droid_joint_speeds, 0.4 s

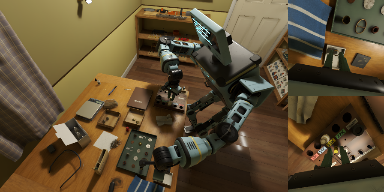R joints 140 13 -99 106 101 -80 62, 436 10 61, 1 1 -100, 49 -87 0, 24. L joints 123 38 -81 38 83 -93 -31, 677 462 29, 0 0 -100, -52 -85 0, 18. Torso joints 260. Base. Camera 806 665 843, -17 -67 -72, -97 25 0

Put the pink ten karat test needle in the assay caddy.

[0.07, 0.02, 0.09, 0.00, 0.09, -0.09, -0.02, 0.78, 0.13, 0.28, 0.10, 0.70, 0.02, -0.28, 0.58, 0.88, 0.000, 0.000, 0.000, 0.000]
